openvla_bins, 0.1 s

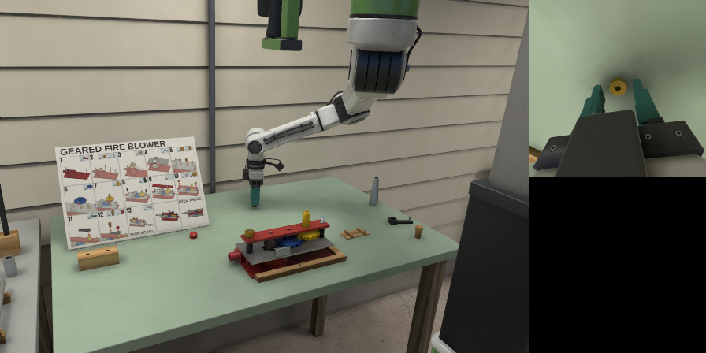R -37 83 1499, -4 94 33, -10 -33 94, 44. Base. Camera 609, 4 -94 -33

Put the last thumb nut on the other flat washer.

129 130 129 128 128 128 120 128 128 128
